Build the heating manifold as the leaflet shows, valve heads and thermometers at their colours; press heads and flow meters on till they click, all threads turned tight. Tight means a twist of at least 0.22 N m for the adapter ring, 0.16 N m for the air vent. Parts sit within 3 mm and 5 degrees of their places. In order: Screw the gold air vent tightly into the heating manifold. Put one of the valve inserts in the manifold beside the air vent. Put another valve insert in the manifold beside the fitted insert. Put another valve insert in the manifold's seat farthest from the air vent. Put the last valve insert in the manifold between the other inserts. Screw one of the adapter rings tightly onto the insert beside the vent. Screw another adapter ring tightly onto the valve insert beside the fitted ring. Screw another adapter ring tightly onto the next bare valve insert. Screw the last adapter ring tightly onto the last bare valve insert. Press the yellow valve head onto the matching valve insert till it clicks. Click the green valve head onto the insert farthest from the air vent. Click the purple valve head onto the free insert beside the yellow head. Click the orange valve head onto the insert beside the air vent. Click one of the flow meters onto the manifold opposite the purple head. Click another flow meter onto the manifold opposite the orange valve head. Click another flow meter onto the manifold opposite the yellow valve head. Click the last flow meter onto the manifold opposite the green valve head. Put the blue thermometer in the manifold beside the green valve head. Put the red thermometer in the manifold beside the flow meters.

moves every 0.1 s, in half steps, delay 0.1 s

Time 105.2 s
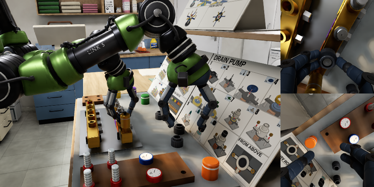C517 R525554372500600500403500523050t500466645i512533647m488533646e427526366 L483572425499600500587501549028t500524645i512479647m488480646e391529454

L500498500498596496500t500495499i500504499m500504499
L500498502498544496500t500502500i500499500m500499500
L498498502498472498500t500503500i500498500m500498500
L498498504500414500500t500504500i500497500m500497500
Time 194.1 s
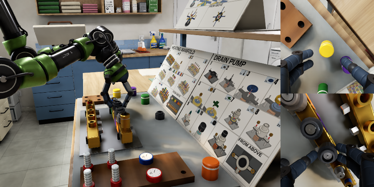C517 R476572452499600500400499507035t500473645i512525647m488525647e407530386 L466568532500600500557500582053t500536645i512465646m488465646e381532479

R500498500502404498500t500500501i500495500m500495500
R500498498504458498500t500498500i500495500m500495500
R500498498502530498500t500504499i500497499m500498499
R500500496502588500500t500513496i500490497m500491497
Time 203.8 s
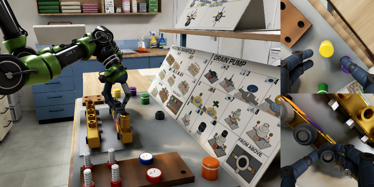C517 R476572452500600501418500557029t500476645i512522647m488523647e411527392 L466568532500600500557500582053t500536645i512465646m488465646e381532479

R500498498498440500500t500496500i500502499m500502499
R500500498500390500500t500496500i500503499m500503499
R498500498500366500500
R498498498500358500500t500499500
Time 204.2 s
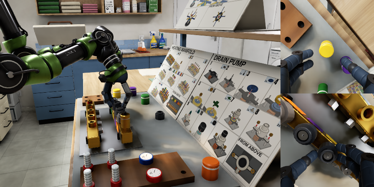C517 R476572452500600500407500537035t500472645i512525646m488525647e409528389 L466568532500600500557500582053t500536645i512465646m488465646e381532479

R498498500502358498500i500502500
R500498500502382498500t500505500i500496500m500495500
R502498500504428496500m500495500
R500498498502494498500t500505500m500495500
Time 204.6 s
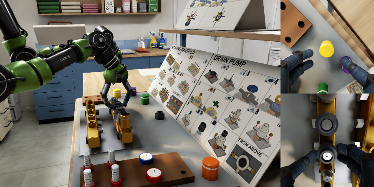C517 R476572452499600499409499459037t500472645i512526646m488526647e405531381 L466568532500600500557500582053t500536645i512465646m488465646e381532479

R498498498502560500500t500501500i500499500m500499500
R498498498500608500500t500508497i500493498m500493498
R500498496500634500500t500517494i500488496m500487496
R500498496500642498500t500523491i500484495m500483494
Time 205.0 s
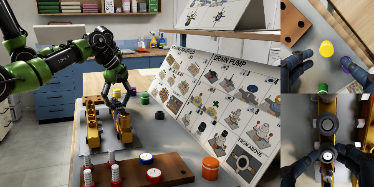C517 R476572452499600500403499475031t500474645i512523646m488523647e405531382 L466568532500600500557500582053t500536645i512465646m488465646e381532479

R498498496500644498500
R498496496498618498500t500510497i500492498m500492498
R498496496498572498500t500499500i500500501m500501500
Rt500497500i500501500m500502500
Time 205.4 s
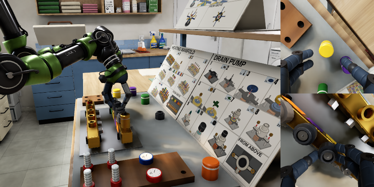C517 R476572452500600501418500558029t500476645i512523646m488522646e411526393 L467568532500600500557500582053t500536645i512465646m488465646e381532479

Rt500497500i500502500m500503500
Rt500498500i500502499
hold
hold
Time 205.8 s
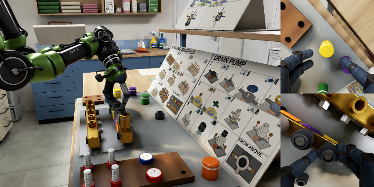C517 R476572452500600500423500563035t500473645i512525646m488525647e412526393 L466568532500600500557500582053t500536645i512465646m488465646e381532479

hold
R498500500500454500500
R498500500500406500500
R498500498500370500500i500501500m500501500
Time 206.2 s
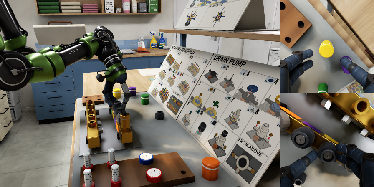C517 R476572452500600500415500553036t500473645i512526646m488526647e411526393 L467568532500600500557500582053t500536645i512465646m488465646e381532479

R498498498502360500500
R498498498502358500500t500499501i500501501
R500496500502366498500i500497501m500496500
R502496500502406496500m500495500
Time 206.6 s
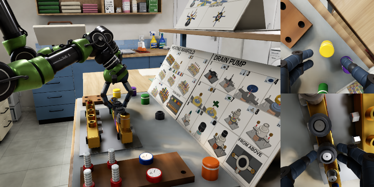C517 R476572452499600499406499467037t500472646i512526647m488526647e405531381 L466568532500600500557500582053t500536645i512465646m488465646e381532479

R502498500502458496500i500495500m500495500
R500498498502530498500i500495500m500499500
R498500496502588500500t500504499i500497499m500497499
R500498496502624500500t500511497i500493498m500492498
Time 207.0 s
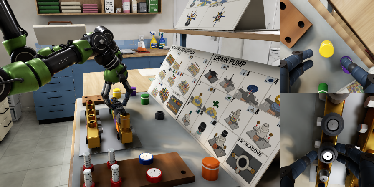C517 R476572452500600499409500458034t500472646i512523647m488524647e404531380 L466568532500600500557500582053t500536645i512465646m488465646e381532479

R500498498502640500500t500518494i500487496m500487496
R500498498500644498500t500521492i500484494m500483494
R500496498498638498500t500515495i500488496m500487496
R500496496498598498500t500504499i500496499m500496499
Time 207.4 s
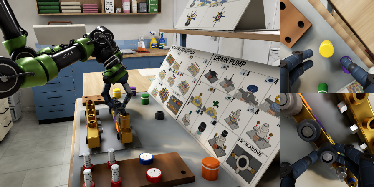C517 R476572452499600501406499535028t500476644i512521646m488522646e408529387 L467568532500600500557500582053t500536645i512465646m488465646e381532479

R500496498498544498500t500498500i500501500m500501500
R500496498498472500500t500497500i500502500m500502500
R500498498500414500500t500496500i500503500m500503500
R500498498500376500500m500502500
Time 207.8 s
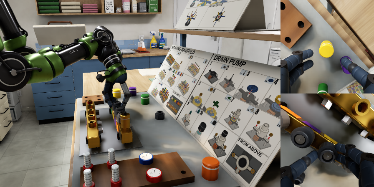C517 R476572452500600500415500552033t500473644i512524647m488524646e411527392 L466568532500600500557500582053t500536645i512465646m488465646e381532479

R498498498500362498500t500500501
R498498500500358498500i500502500m500502500
R500498500502366498500t500502501i500496500m500496500
R502498500502404498500t500504500i500495500m500495500
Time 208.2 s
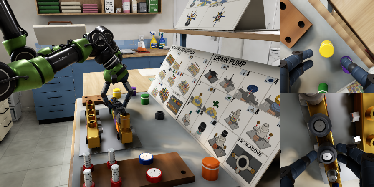C517 R476572452499600499403499476037t500472645i512526647m488526647e406530383 L466568532500600500557500582053t500536645i512465646m488465646e381532479

R500498498504458498500t500499500
R500498498502530498500t500501500i500499500m500499500
R498500496502588500500t500508498i500493498m500493498
R500500498500624500500t500518494i500487495m500487495
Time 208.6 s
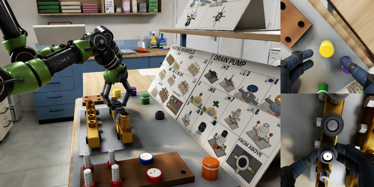C517 R476572452500600500409500459033t500474645i512523647m488523647e404531380 L466568532500600500557500582053t500536645i512465646m488465646e381532479

R500498498500638498500t500523491i500483494m500482494
R500498498500642498500
R498496496500636498500t500516495i500488496m500487496
R498496496498596498500t500505499i500496499m500496499
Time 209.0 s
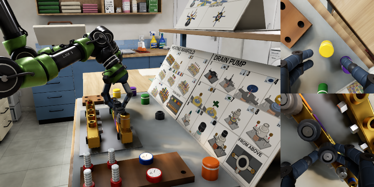C517 R476572452500600501406499535028t500477644i512521646m488522646e408529387 L467568532500600500557500582053t500536645i512465646m488465646e381532479

R500496498498544500500t500499500i500501500m500501500
R500498498498470500500t500497500i500502500m500502500
R500498498500412500500t500497500i500502500m500502500
R498498498500376500500
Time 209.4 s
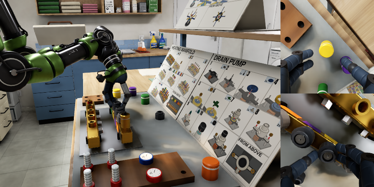C517 R476572452500600500415500552033t500474645i512524646m488524647e411527392 L466568532500600500557500582053t500536645i512465646m488465646e381532479

R498498498500362500500
R498498500500358500500t500501500
R500498500502366498500t500502501i500496500m500496500
R500498500502406496500t500500501i500495500m500495500
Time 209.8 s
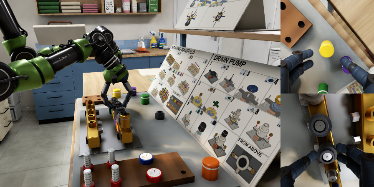C517 R476572452499600499403499476035t500473645i512525646m488525647e406530383 L466568532500600500557500582053t500536645i512465646m488465646e381532479

R500498498504458498500t500498500m500495500
R500498498502530498500t500501500i500499500m500499500
R500500498502586500500t500510498i500493498m500494498
R500500498500624500500t500518494i500487495m500487495
